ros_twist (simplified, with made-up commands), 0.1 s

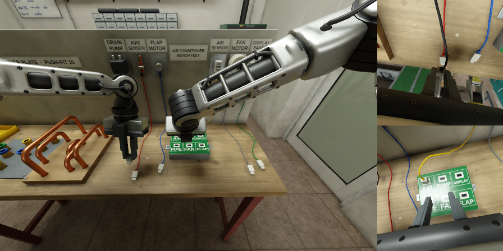R 464 -6 980, 55 -1 -84, 0 -100 1, 35. L 390 174 966, -35 7 -93, -12 -99 -2, 17. Base. Head -2 38. Camera 126 -3 1286, 79 -3 -62, -4 -100 0

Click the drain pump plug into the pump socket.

right_twist: {linear: {x: -0.031, y: -0.143, z: -0.008}, angular: {x: -0.01, y: 0.68, z: 0.04}}
right_gripper: {position: 0.035}
left_twist: {linear: {x: 0.052, y: -0.120, z: 0.022}, angular: {x: -0.05, y: -0.69, z: 0.04}}
left_gripper: {position: 0.000}
cmd_vel: {linear: {x: 0.000, y: 0.000}, angular: {z: 0.00}}
head: {pan: 0.00, tilt: 0.00}
